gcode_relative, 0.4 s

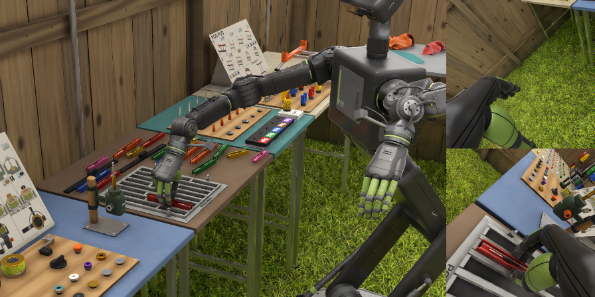R 654 -40 829, 4 -2 -100, 69 73 1, 14, tips 15 31 124, 24 60 126, 6 61 125, -10 42 56, -22 42 51. L 291 529 1058, 0 0 -100, -76 -65 0, 96, tips 15 12 123, 21 -106 124, 4 -106 125, -13 -107 122, -28 -104 102. Base. Camera 1011 1728 1753, -26 -88 -39, -96 28 1

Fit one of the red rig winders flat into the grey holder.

T1 G91 G1 X0.0 Y0.0 Z0.0 A0.0 B0.0 C0.0 S19.1
T1 M100 (thumb) -1.4 -13.3 3.2
T1 M100 (index) 0.9 9.9 2.1
T1 M100 (middle) -0.4 8.1 2.0
